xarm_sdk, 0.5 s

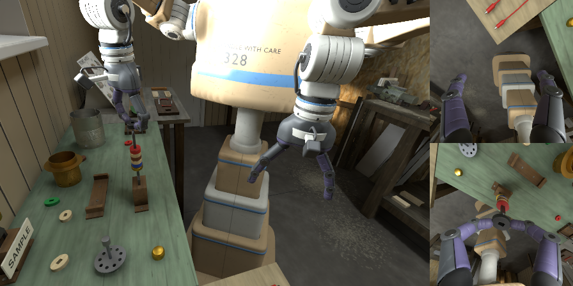R 356 -248 233, -8 4 -100, -46 -89 0, 27, tips 0 -22 130, 0 21 130. L 393 118 189, 0 0 -100, 0 -100 0, 126, tips 0 75 146, 0 -74 147. Base. Camera 754 37 454, -86 -18 -48, -25 97 8
right.set_servo_cartesian([356.2, -247.8, 233.3, 179.8, 5.3, -27.3])
right.set_gripper_position(179)
right.move_thumb(0.0, -21.8, 129.9)
right.move_index(0.0, 21.3, 130.2)
left.set_servo_cartesian([392.5, 118.1, 189.2, -179.9, 0.1, 0.0])
left.set_gripper_position(850)
left.move_thumb(0.0, 74.6, 146.0)
left.move_index(0.0, -74.1, 146.5)
base.move(0.0, 0.0, 0.0)

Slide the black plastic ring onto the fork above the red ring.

right.set_servo_cartesian([355.8, -247.5, 229.4, 180.0, 5.2, -27.4])
right.set_gripper_position(80)
right.move_thumb(0.0, -15.8, 126.9)
right.move_index(0.0, 13.4, 126.4)
left.set_servo_cartesian([392.2, 117.4, 189.5, -180.0, 0.1, 0.0])
base.move(0.1, 0.0, 0.0)
